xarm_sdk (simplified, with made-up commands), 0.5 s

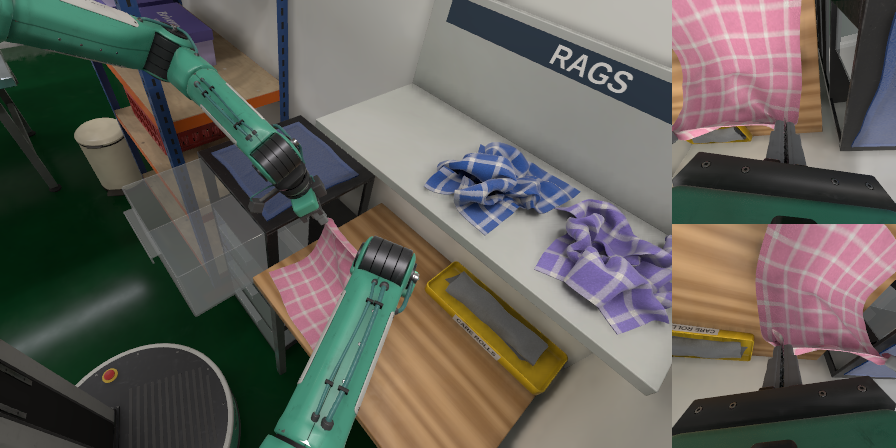R 670 -69 978, 34 34 -88, -71 70 0, 2. L 603 124 976, 47 -4 -88, 8 100 0, 2. Base. Camera 400 -368 1575, 29 59 -76, 94 -34 9
right.set_servo_cartesian([670.2, -69.0, 977.6, 180.0, 28.6, -134.8])
right.set_gripper_position(16)
left.set_servo_cartesian([603.3, 124.1, 976.4, -179.9, 28.2, 175.4])
left.set_gripper_position(19)
base.move(0.0, 0.0, 0.0)

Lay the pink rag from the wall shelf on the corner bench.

right.set_servo_cartesian([701.4, -58.1, 948.1, 180.0, 30.0, -134.8])
right.set_gripper_position(23)
left.set_servo_cartesian([634.5, 136.0, 946.8, -180.3, 29.5, 175.0])
left.set_gripper_position(24)
base.move(0.1, 0.0, 0.0)
